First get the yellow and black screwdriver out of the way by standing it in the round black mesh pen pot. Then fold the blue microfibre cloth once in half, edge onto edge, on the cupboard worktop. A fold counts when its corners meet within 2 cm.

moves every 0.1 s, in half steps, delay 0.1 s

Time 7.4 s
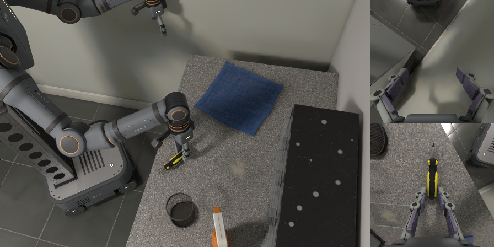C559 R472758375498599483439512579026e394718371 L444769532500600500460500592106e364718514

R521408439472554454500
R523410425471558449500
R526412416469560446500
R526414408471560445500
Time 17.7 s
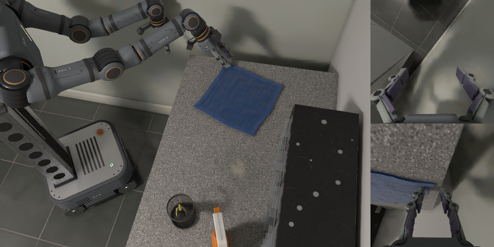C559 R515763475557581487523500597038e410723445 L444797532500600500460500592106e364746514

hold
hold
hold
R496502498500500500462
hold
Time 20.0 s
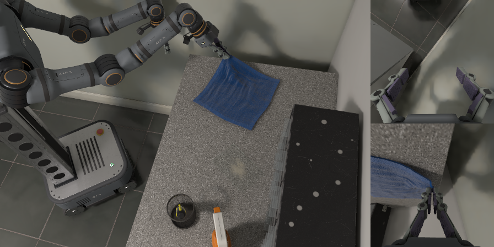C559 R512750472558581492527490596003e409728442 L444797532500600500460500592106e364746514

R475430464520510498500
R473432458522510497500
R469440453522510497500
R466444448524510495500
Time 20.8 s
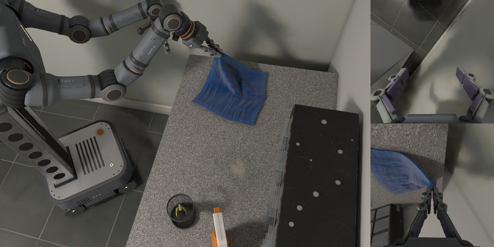C559 R504733458561579505535468588003e409737433 L444797532500600500460500592106e364746514

R470486455
hold
R490496490504502499500
hold
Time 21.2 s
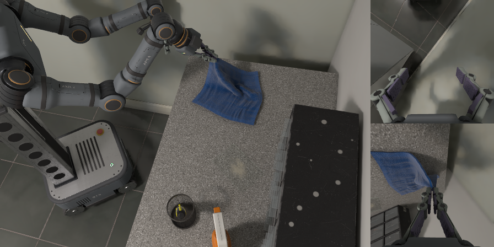C559 R500731452562578508538461584003e409742425 L444796532500600500460500592106e364746514

hold
R497498500
hold
hold
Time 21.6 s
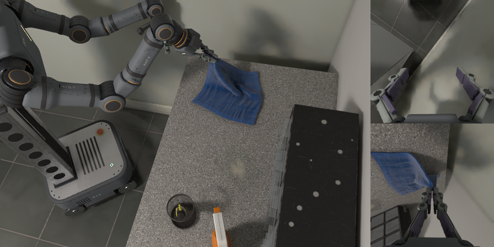C559 R500731451563578509538460583003e409742424 L444797532500600500460500592106e364746514

R480508489507500500500
R463518479512500499500
R448530468517500500500
R443536462517498500500
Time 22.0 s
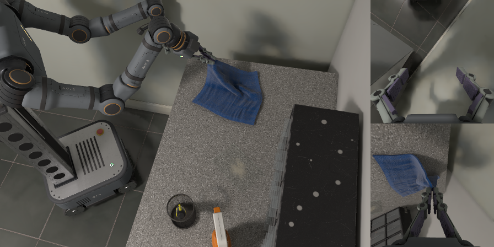C559 R497732450563577511538457582003e408744422 L444797532500600500460500592106e364746514

R447542459517498500500
R453546457514498500500
R460550457514500500500
R463554458513500501500
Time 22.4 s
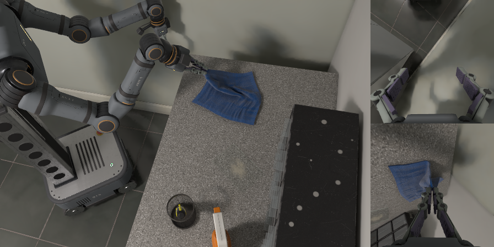C559 R490739444563575518537450578003e403752410 L444797532500600500460500592106e364746514

R464556459511500502500
R465560464511500502500
R466562465511498502500
R469564470511498502500
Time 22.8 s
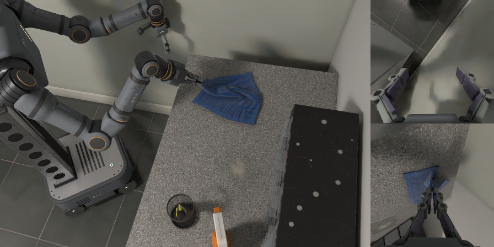C559 R485748438563575522538446575003e397756394 L444797532500600500460500592106e364746514

R469566473510498503500
R471564476511498505500
R477548485
hold
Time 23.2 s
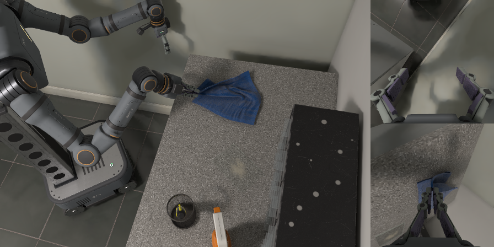C559 R481758434562574527538442573003e389757380 L444797532500600500460500592106e365745514

R492510496
hold
hold
hold
hold
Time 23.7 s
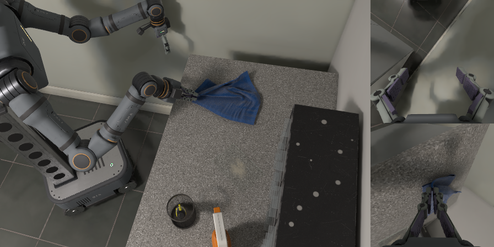C559 R480760433561574528538442572003e387756375 L444797532500600500460500592106e365745514

hold
hold
R498498501
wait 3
R497498500502500499517
hold
hold
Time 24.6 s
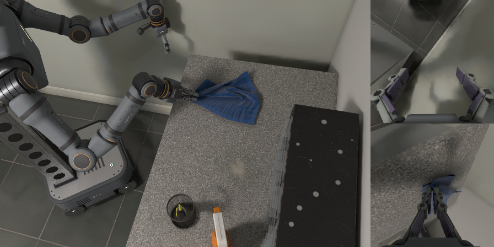C559 R480760433561574528538442572004e387756375 L444797532500600500460500592106e365745514

hold
hold
hold
hold
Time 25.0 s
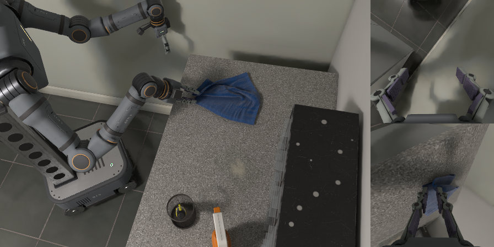C559 R480760433561574529538441571020e386756375 L444797532500600500460500592106e365745514

hold
R496494498
R485478493
R476454490
R480420492494492499500
R499396498489482498500
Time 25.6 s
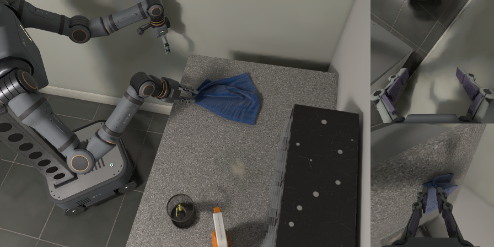C559 R479757432561574528538441571020e387754372 L444797532500600500460500592106e365745514

R548396515478464493500
R594414536469450490500
R632446559461442486500
R649474576456440482500
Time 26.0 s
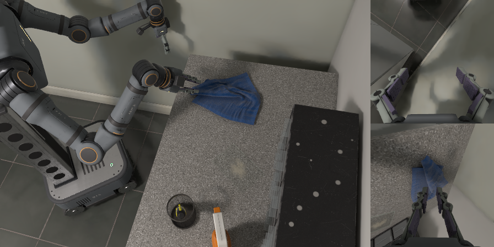C559 R486743433558575531523448582020e396750379 L444796532500600500460500592106e364745514

R654496587451444479500
R653512592447446476500
R642522590445450475500
R628532584444452476500
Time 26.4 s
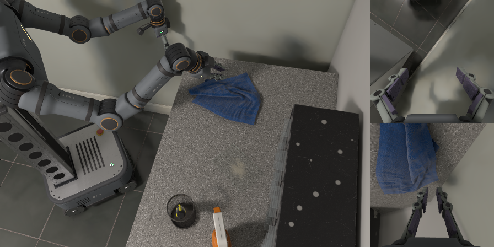C559 R507742443556577530497465594020e410743406 L444797532500600500460500592106e364746514

R598536566448458478500 L497498500
R568534548456466482500
R537524528471478486500
hold
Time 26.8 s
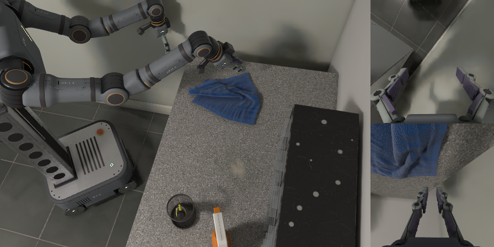C559 R524747454558578523473492596020e416728422 L444797532500600500460500592106e364746514

hold
hold
hold
hold
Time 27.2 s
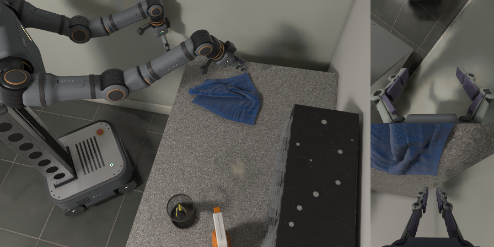C559 R527749455559578520468500595020e416726424 L444797532500600500460500592106e364746514

hold
hold
L496498501
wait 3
R495516503499498498518
R496538508500498497500
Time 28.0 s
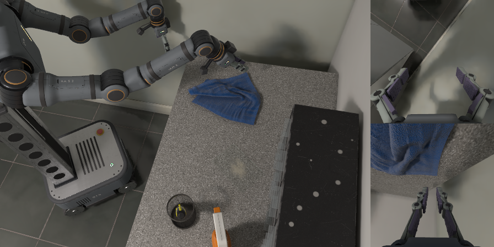C559 R527749455560578520468500595020e416726424 L444797532500600500460500592106e364746514

R496562512501496494500
R499574516503496493500
R500570514503496493500
R498558511503496493500
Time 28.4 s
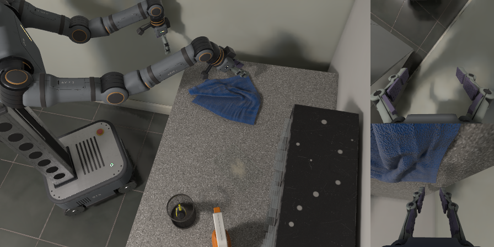C559 R527758457561576522466500594038e415730424 L444797532500600500460500592106e364746514

R496536508
hold
hold
hold
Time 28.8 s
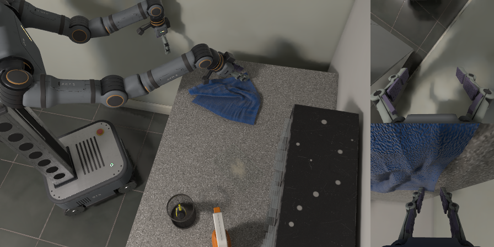C559 R527763458563574523465500594038e413734424 L444797532500600500460500592106e364746514

hold
R496502501500500500462
hold
hold
hold
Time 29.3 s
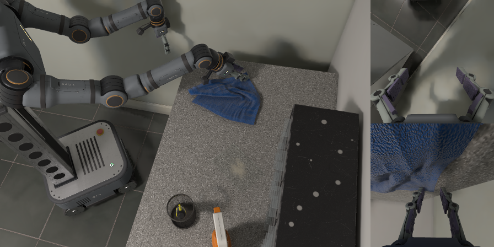C559 R527764458563574523465500594038e413734424 L444797532500600500460500592106e364746514

hold
R497502502
hold
hold
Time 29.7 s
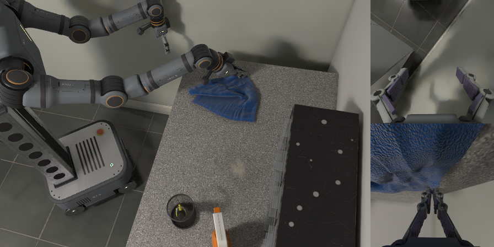C559 R527764458563574523465501594004e413734424 L444797532500600500460500592106e364746514

hold
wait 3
R497472495504502502500
R496442488510506503500
R499414478515510504500
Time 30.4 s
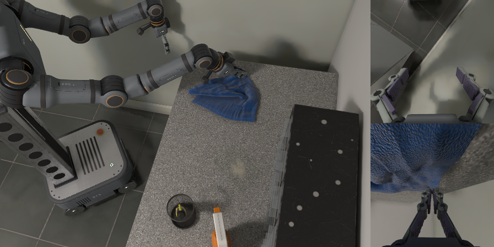C559 R527763458563574523465500594004e413734424 L444797532500600500460500592106e364746514

R498400470519512506500
R497398461522516507500
R495402455524520510500
R495410445528524512500
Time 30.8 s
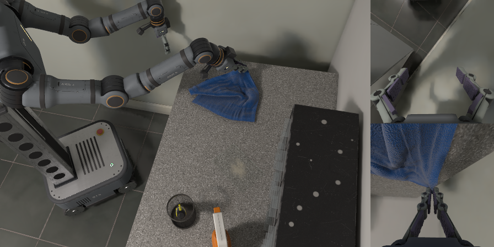C559 R527749454562574526471490595004e415731421 L444797532500600500460500592106e364746514

R495420435531530512500
R496438422535534515500
R496456415535538515500
R499482412532536514500
